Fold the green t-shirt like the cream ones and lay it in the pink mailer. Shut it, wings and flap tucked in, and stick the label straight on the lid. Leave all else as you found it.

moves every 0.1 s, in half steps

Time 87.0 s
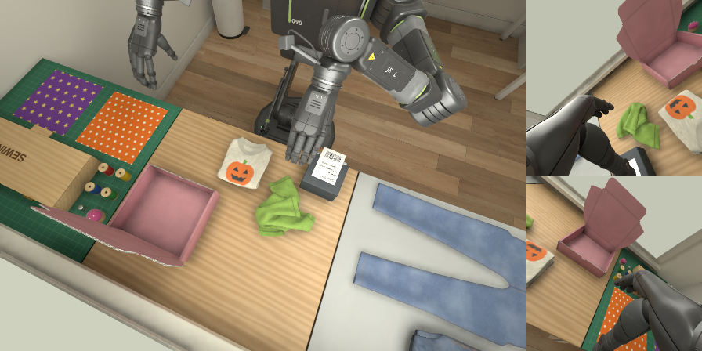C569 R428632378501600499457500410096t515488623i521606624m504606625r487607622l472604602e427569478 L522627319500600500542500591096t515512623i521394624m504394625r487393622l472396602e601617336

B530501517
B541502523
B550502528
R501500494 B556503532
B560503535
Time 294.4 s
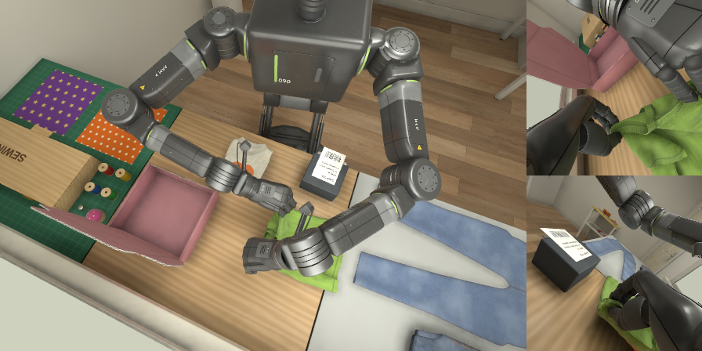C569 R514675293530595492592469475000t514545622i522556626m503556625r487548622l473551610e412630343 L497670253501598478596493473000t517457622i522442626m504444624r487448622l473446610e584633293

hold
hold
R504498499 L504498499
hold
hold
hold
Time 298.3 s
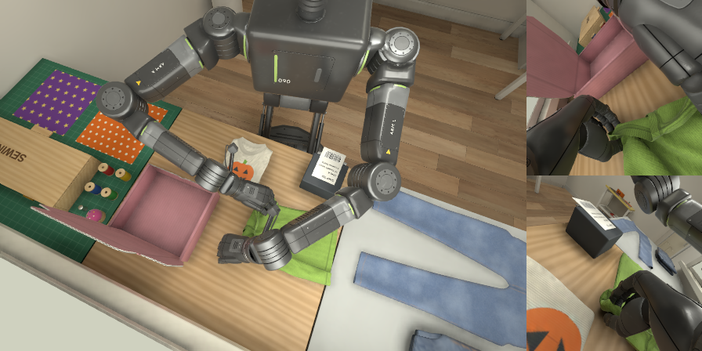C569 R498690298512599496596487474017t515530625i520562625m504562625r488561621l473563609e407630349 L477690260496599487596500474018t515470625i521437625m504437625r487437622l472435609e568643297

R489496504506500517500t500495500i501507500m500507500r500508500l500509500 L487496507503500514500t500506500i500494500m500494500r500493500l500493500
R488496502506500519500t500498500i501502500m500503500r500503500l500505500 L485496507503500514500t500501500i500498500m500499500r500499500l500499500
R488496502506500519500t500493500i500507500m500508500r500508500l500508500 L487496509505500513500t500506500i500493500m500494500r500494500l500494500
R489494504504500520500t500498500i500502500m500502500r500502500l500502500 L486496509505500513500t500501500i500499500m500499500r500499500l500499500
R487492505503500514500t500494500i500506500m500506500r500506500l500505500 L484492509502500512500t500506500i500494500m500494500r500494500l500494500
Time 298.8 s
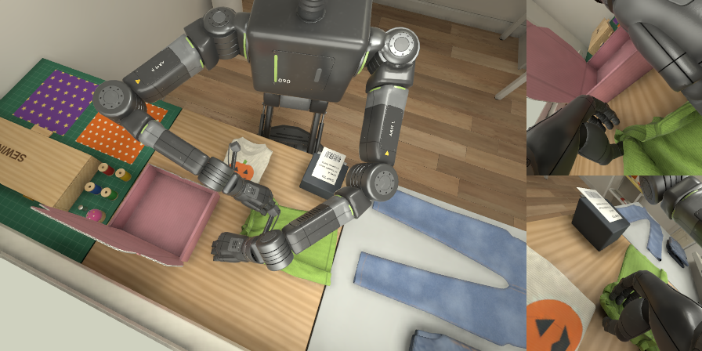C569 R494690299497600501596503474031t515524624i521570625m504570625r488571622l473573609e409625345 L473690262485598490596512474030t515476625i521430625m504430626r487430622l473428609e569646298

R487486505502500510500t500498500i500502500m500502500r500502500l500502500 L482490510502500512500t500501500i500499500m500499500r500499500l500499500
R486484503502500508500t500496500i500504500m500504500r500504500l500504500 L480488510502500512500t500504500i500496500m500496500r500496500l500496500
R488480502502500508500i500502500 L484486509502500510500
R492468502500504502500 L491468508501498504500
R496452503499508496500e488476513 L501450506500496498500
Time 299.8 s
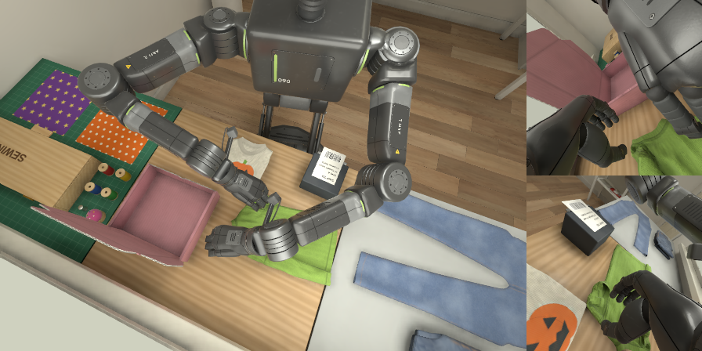C569 R490675300496600502592504461040t515520624i521574625m504574625r487575622l473577609e405617350 L475674264481598490597517482039t514480625i521426625m504426626r487425622l473424609e576641295

R506480507495528495500 L581468498504476499500
R506480507497528495500 L579466498505476497500
R505480505497528496500 L577466499505478497500
R505480505497528496500 L577466499504478497500
R503480505497528496500 L579468498504478499500e573482508
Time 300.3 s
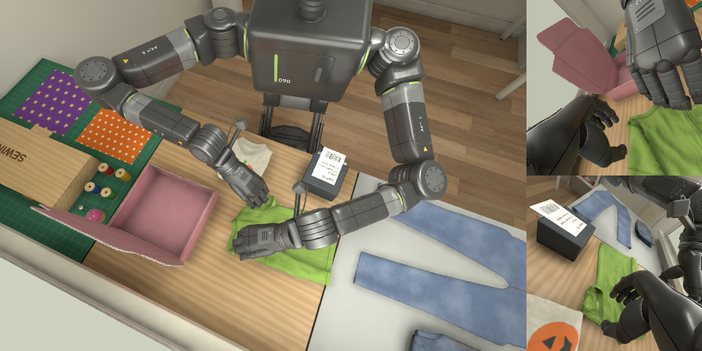C569 R491670301500600499580499440040t515520624i521574625m504574625r487575622l473577609e403615353 L494666263485598490599515502039t514480625i521426625m504426626r487425622l473424609e595639295

R504480507497530495500 L579468498504476499500e571478508
R506482507497530496500 L580470500505476497500
R507488507497530496500 L581482506505474497500
R509490506498530498500e508494488 L582492512504474499500
R512492510498530498500 L585500517504472499500
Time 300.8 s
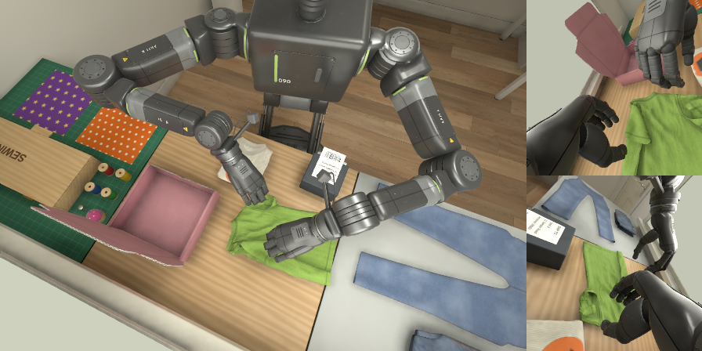C569 R492667302503600497562496422040t515520624i521574625m504574625r487575622l473577609e403615354 L513661264488599491596514523039t514480625i521426625m504426626r487425622l473424609e613636299

R512492510498530498500 L586502519504470499500
R512492510498532498500 L584502520506470499500
R512494508498532498500 L581504518506472499500
R512494508498530498500 L581502518504472499500
R512496508498530498500 L583502518504472499500
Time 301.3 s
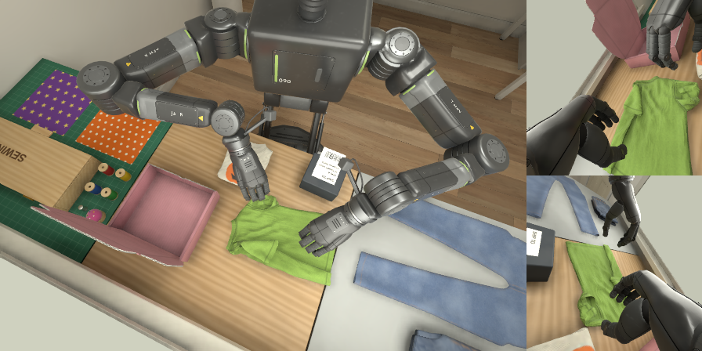C569 R495666304503600494540493409040t515520624i521574625m504574625r487575622l473577609e406615348 L534662268491599492588512547039t514480625i521426625m504426626r487425622l473424609e631635309

R510494510498532498500 L584502520506470499500
R510494510496532501500 L583502518506470499500
R510492510496530501500 L581504518504470497500
R510494508498528498500e534494465 L577502517504472497500
R507496507500518498500 L549500512
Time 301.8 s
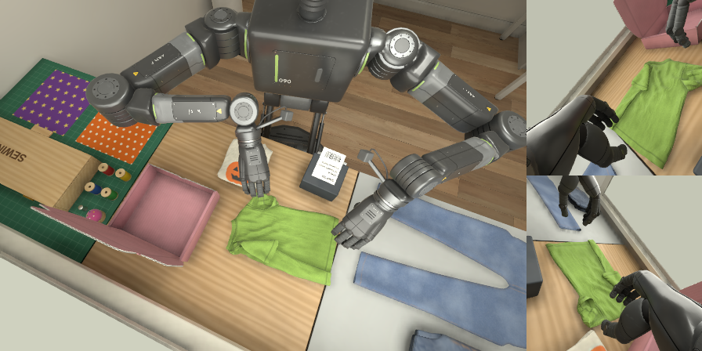C569 R498665305502600491515491402040t515520624i521574625m504574625r487575622l473577609e413616340 L554663272493600493573509568039t514480625i521426625m504426626r487425622l473424609e646632323

L522498506502492500500
hold
hold
hold
hold
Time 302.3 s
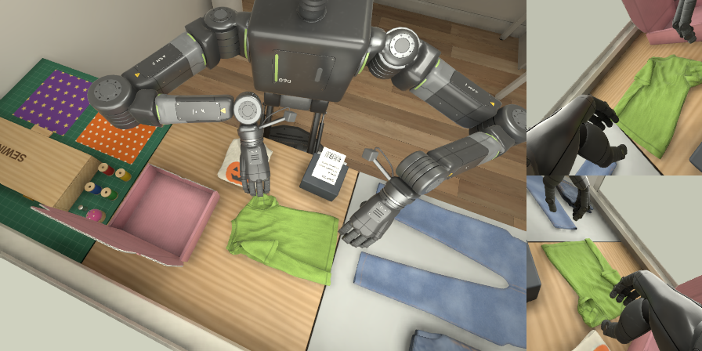C569 R498665306501600491512491401040t515520624i521574625m504574625r487575622l473577609e415615338 L557664273494600494571509570039t514480625i521426625m504426626r487425622l473424609e648631325

hold
R496498503
hold
R496498503
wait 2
R498520480496512501500 L496516511
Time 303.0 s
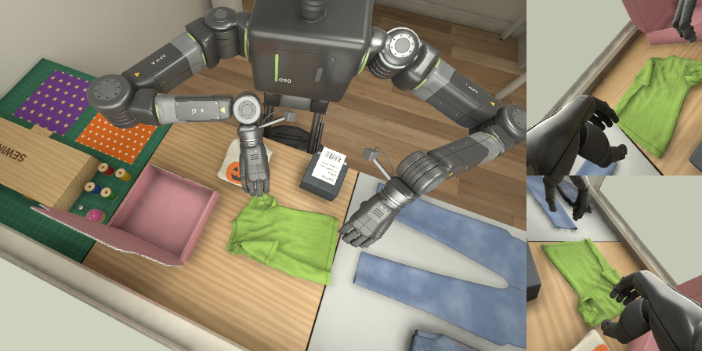C569 R498665306501600491512491401040t515520624i521574625m504574625r487575622l473577609e414615339 L557664273494600494571509570039t514480625i521426625m504426626r487425622l473424609e648631325

R497542458490524500500 L492534522
R499558443488530500500 L491548528502500498500r500501500
R498556441488530500500 L491548528t501499500i500501500m500501500l500501500
R498556441488532500500e541542469 L490548529
R497554445488530500500e540540474 L490548529e501512506
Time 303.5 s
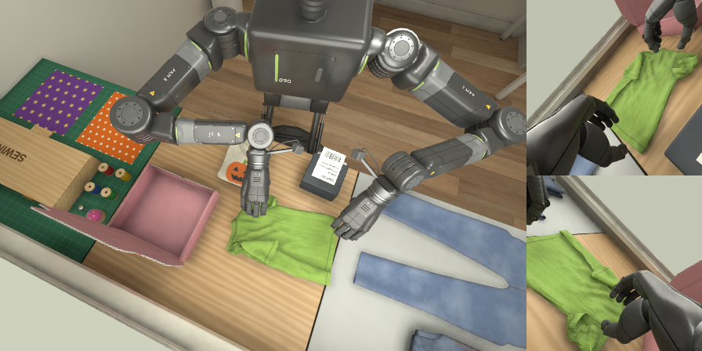C569 R497679291497598482487482403040t515520624i521574625m504574625r487575622l473577609e422625332 L555675279495600494571508570037t515479625i521427625m504427626r487426622l473424609e648634327

R499548467490520500500e527534484 L490540522
R498542490 L493534516
R499540506 L492530512
R500536510 L494528509
R504524518 L497516507
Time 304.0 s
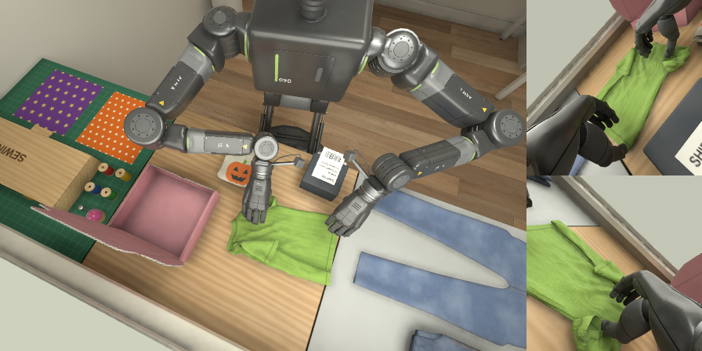C569 R497689289496598479481479404040t515520624i521574625m504574625r487575622l473577609e426633331 L553684282495600494571508570037t515479625i521427625m504427626r487426622l473424609e648637328

R507510525 L499506504
R510500531
R511498533e509504494
R511498533e511502492
R509498533
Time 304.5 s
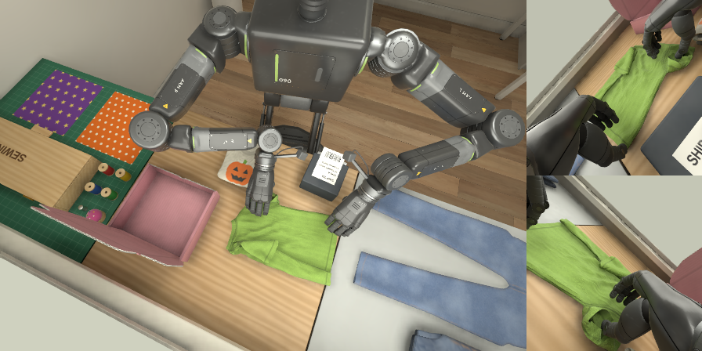C569 R500690296496598479481479404040t515520624i521574625m504574625r487575622l473577609e428635330 L553684282495600494571508570037t515479625i521427625m504427626r487426622l473424609e648637328

R509500533
R511500534
R512502536
R512502536
R510502537
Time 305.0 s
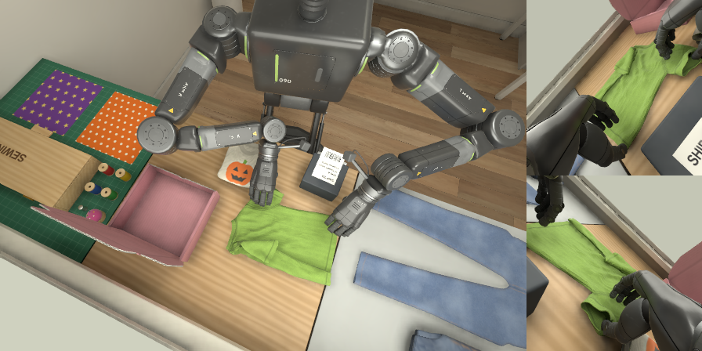C569 R502690304496598479481479404040t515520624i521574625m504574625r487575622l473577609e431639329 L554684282495600494571508570037t515479625i521427625m504427626r487426622l473424609e648637328

R511500534502500500500e517508492
R507490525504500499500
R503476514508500498500
R501468506510500498500
R501468504510500498500
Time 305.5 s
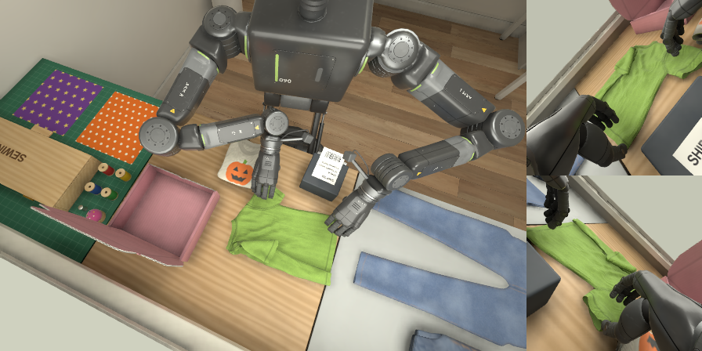C569 R504686308497599484481484403040t515520624i521574625m504574625r487575622l473577609e433638328 L554684282495600494571508570037t515479625i521427625m504427626r487426622l473424609e648637328

R498478502
R498488502
hold
hold
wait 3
L496498503
